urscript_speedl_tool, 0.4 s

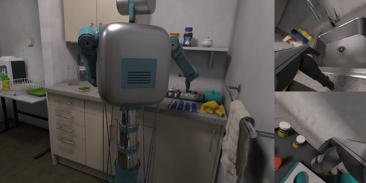R 495 355 1561, 0 100 0, 38 0 93, 50, tips 15 14 124, 21 79 125, 4 80 125. L -98 270 1378, 0 100 0, 26 0 -96, 96, tips 15 12 123, 21 -106 124, 4 -106 125. Base. Camera 706, 1 25 97, 100 -5 0

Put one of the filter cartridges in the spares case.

speedl(in_tool([-0.034, -0.002, -0.001, 0.00, 0.00, -0.02]), a=5) # right
rq_move(122) # right
set_thumb([0.000, 0.000, 0.000]) # right
set_index([0.000, 0.000, 0.000]) # right
set_middle([0.000, 0.000, 0.000]) # right
speedl(in_tool([0.000, 0.000, 0.000, 0.00, 0.00, 0.00]), a=5) # left
rq_move(0) # left
set_thumb([0.000, 0.000, 0.000]) # left
set_index([0.000, 0.000, 0.000]) # left
set_middle([0.000, 0.000, 0.000]) # left
set_base([0.000, 0.000, 0.000])
